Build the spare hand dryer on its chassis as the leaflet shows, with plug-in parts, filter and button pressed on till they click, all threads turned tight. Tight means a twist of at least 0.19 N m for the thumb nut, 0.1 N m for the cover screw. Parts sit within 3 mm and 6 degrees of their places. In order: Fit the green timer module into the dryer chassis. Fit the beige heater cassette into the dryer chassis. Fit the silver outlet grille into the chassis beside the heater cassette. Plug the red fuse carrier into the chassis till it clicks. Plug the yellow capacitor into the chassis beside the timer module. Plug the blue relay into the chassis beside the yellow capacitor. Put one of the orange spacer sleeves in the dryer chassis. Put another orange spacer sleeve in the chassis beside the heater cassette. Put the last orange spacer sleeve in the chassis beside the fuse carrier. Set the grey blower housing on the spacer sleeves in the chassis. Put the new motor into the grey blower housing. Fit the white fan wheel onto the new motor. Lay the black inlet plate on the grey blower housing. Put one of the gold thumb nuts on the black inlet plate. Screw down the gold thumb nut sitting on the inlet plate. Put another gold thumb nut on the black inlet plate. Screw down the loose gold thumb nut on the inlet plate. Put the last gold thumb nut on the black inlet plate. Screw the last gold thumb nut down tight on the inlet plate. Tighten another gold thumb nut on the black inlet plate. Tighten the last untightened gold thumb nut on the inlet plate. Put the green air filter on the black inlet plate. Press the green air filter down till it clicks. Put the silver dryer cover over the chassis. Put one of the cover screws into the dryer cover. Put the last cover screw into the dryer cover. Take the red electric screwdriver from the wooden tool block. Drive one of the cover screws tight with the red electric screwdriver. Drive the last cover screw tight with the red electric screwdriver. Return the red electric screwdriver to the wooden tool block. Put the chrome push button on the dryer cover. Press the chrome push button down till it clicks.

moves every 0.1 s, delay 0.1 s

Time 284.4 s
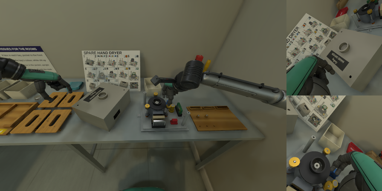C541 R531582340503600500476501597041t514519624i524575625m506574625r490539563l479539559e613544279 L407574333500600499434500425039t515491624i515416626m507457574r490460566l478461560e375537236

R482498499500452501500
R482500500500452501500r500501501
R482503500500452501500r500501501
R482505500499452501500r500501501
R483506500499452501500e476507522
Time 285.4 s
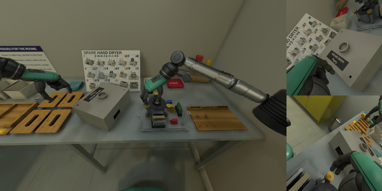C541 R513586339501600501406501466040t515520624i524575625m506574625r490540565l479539559e593550293 L407574333500600499434500425039t515491624i515416626m507457574r490460566l478461560e375537235

R491506500501475500500e472496512
R496502500501487500500
R499500500
hold
hold
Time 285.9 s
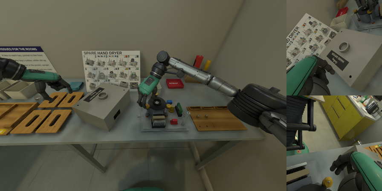C541 R509589339501600501426501433040t515520624i524575625m506574625r490540566l479539559e580550299 L407574333500600499434500425039t515491624i515416626m507457574r490460566l478461560e375537236

R500506500t500503500i500497500m500497500
R499512500t500505500i500495500m500495500
R499513500i500495500m500495500
R500509500t500504500i500495500m500495500
R500505500t500504500i500495500m500495500
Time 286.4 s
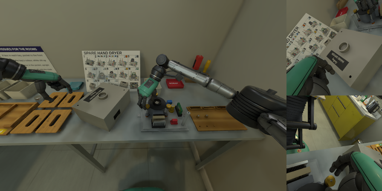C541 R508593339501600501426501433032t515524624i524570625m506570625r490540566l479539559e580551299 L407574333500600499434500425039t515491624i515416626m507457574r490460566l478461560e375537236

Rt500504500i500495500m500495500
Rt500504500i500495500m500494500
Rt500504500i500495500m500494500
Rt500504500i500494500m500499500
Rt501506499i499497499m500496498
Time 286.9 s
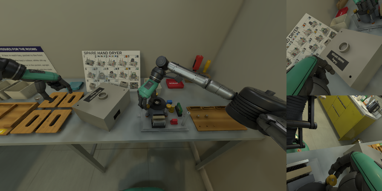C541 R508594339501600501426501433019t515529625i524563626m507563626r490540566l479539559e580552299 L407574333500600499434500425039t515491624i515416626m507457574r490460566l478461560e375537236

Rt502518494i498492497m499491495r500500498l500500498
Rt503524491i498489495m499488494r500500497
Rl501500497
Ri498487496m500487495r500500497
Rr500500497l501501498
Rl500500498
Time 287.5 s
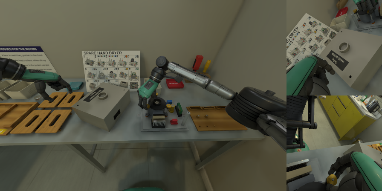C541 R508594339501600501426501433016t515531624i525562625m506562625r491540561l479540556e580552298 L407574333500600499434500425039t515491624i515416626m507457574r490460566l478461560e375537235

R501499500500501500500r499500497l500500498
R501499500500509500500
R501499499500518500500t502523492m499488495r500501497l500501498
R501499499500522500500t503526490i497486495m499486494r500501498l500501498
R500499499500522500500t504529488i497485494m499485493r500501498l500501498
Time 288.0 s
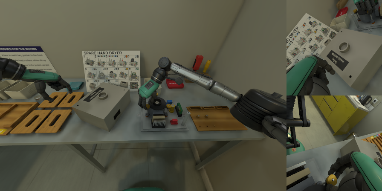C541 R508594339501600501416501446016t514531624i525562625m506562625r490541558l479540553e584553297 L407574333501600499434500425039t515491624i515416626m507457574r490460566l478461560e375537235

R500499500500522500500t505532486i496483493m499483492r500501499e520498491
R500499500500523500500l500501499
R500499499500523500500t503525491i497487496m499487495r500501499l500501499
R500499499500523500500t503526490i498486495m500487494r499501499
R500499499500522500500t503524491i498487496m500488495r499501499
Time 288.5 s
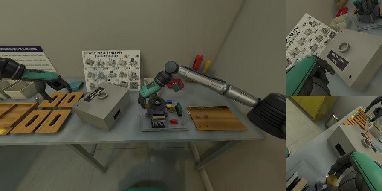C541 R508594339501600501401502490016t515531624i524562625m506561625r490542556l478542551e595552291 L407574333501600499434500425039t515491624i515416626m507457574r490460566l478461560e375537235

R500499499500522500500t503523492i498488496
R500499499499522500500t503526490i497486495m499487494r500501500
R500499499499522500500t504529488i497485494m499485493
R500499499500523500500t504532486i497483493m500484492
R499499499500523500500e508493496
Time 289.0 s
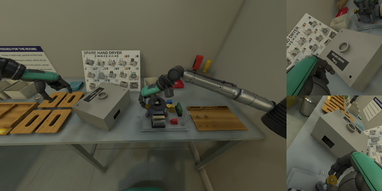C541 R508594339501600500405501531015t515531624i524561625m505561625r490543556l478542551e601551288 L407574333500600499434500425039t515491624i515416626m507457574r490460566l478461560e375537235

R499499499500522500500t504529488i497485494m500485493
R499499499499522500500t504532486i497484494m499484492
R499499499499522500500t505532486
R499499499500523499500
R499499499500523499500
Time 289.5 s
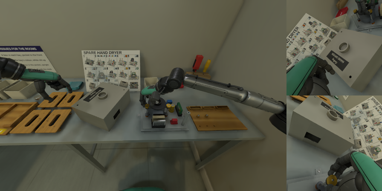C541 R508594339501600500423501563015t514531624i525560625m506561625r490543556l478542551e603549287 L407574333500600499434500425039t515491624i515416626m507457574r490460566l478461560e375537235

R499499499499522500500
R499499499499522500500
R499499499499523499500
R499499499499523499500e489499508
R499500499500522499500
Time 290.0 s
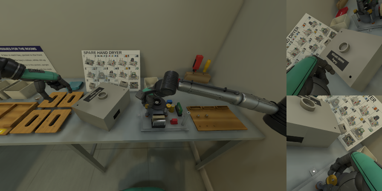C541 R508594339500600499456501590015t514531624i525560625m506562625r490543556l478542551e600550288 L407574333500600499434500425039t515491624i515416626m507457574r490460566l478461560e375537235

R499500499500522499500
R499500499499523499500
R499500499499523499500
R499500500499521499500t508532486m499483492
R499500499499514499500
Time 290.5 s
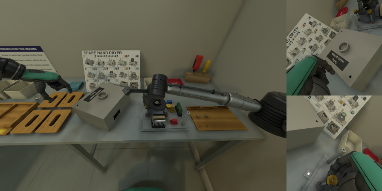C541 R508594339500600500495500600015t512531624i525560625m506562625r490543556l478542551e593551293 L407574333500600499434500425039t515491624i515416626m507457574r490460566l478461560e375537235

hold
hold
R500499500500509499500e492497504
R500499501501517498500
R500499501501521498500
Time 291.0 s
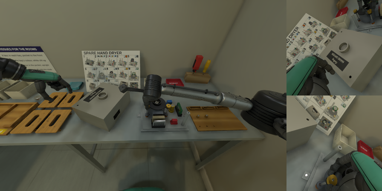C541 R508594340501600500515500599015t514531624i525560625m506561625r490543556l478542551e587552296 L407574333500600499434500425039t515491624i515416626m507457574r490460566l478461560e375537236

R500500501500522499500
R500500501500522500500
R500499501500522499500e480501507
R500500501499522499500i495484493e481492509
R500500501499522499500e482485509
